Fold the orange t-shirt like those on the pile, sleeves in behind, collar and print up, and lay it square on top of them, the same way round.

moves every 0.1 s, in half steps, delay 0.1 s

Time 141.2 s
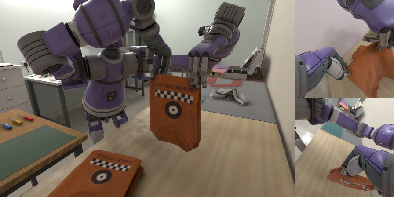C519 R504529394489599489572516568003t513534625i520552626m507553626r487547621e429506366 L532529367489599490572515568003t516468624i522450626m504451626r487453622e562527446

R458496481497492503500 L464496488497492503500
R457496479496492505500 L462496487497492503500
R453498477496492505500 L460498487497492503500
R450496474497492503500e461498495 L457496483496492505500
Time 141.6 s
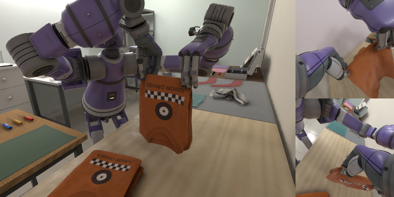C519 R494528389487598486567519572003t513534625i520552626m507553626r487547621e421508364 L524528364488598486567518572003t516468624i522450626m504451626r487453622e561528444

R448496473497490503500 L457496483494490504500
R445494470494490504500 L453496482494490504500
R444496467493490506500 L452496479494490504500
R444496463495488507500 L452496475493490506500
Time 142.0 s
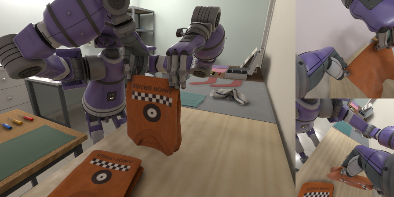C519 R482527383486597481561523576003t513534625i520552626m507553626r487547621e413508363 L514527360487597482561522576003t516468624i522450626m504450627r487453622e559529441

R444498461496488505500 L453496473493488506500e488494482
R445498459494488504500 L452498468496488505500
R444496457493488506500e460496504 L453496467494488504500
R446498451493488506500e458486507 L454500463493488506500
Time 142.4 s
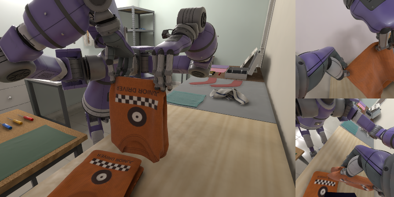C519 R471527374485596477553528580003t513534625i520552626m507553626r487547621e405510363 L504527353485596477554527580003t516468624i522450626m504450627r487453622e556528436

R448498447493488506500e460488508 L458498460493488506500
R452500447494490504500e467494507 L459500456494488504500
R453500445494492504500e467492508 L461500452492490503500
R454500443494492504500e468490509 L461500452492492503500
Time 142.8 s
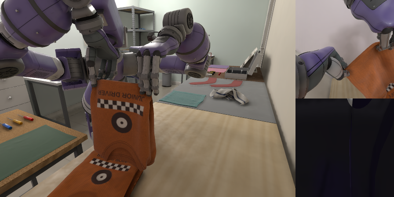C519 R461527362484595472546532583003t514534625i520552626m507553626r487547621e397508365 L495527344484595472546532583003t516468624i522450626m504450627r487453622e550527430

R454500443494492504500e470490510 L459500452495492502500
R455500444495492502500e475490509 L459500452495492502500
R455500444495492502500e480494507 L460500454495492502500
R457500445492492503500 L462500455492492503500
